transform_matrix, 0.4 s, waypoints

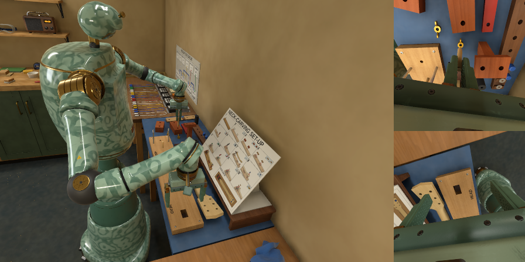R 378 -425 1059, 0 0 -100, -98 -18 1, 110. L 385 297 1000, 0 -10 -99, 100 -7 1, 9. Base. Camera 315 -943 1656, 13 85 -51, 99 -11 8
right matrix: 0.176 -0.984 -0.005 0.378 -0.984 -0.176 -0.005 -0.425 0.004 0.005 -1.000 1.059; gripper: 0.110
left matrix: 0.069 0.998 0.000 0.385 0.993 -0.069 -0.101 0.297 -0.100 0.007 -0.995 1.000; gripper: 0.009
base: 0.000 0.000 0.000

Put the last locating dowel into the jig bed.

right matrix: 0.176 -0.984 -0.004 0.378 -0.984 -0.176 -0.005 -0.425 0.004 0.005 -1.000 1.059
left matrix: 0.417 0.908 -0.043 0.302 0.902 -0.419 -0.101 0.230 -0.109 0.004 -0.994 0.986; gripper: 0.000
base: 0.000 0.000 -0.001
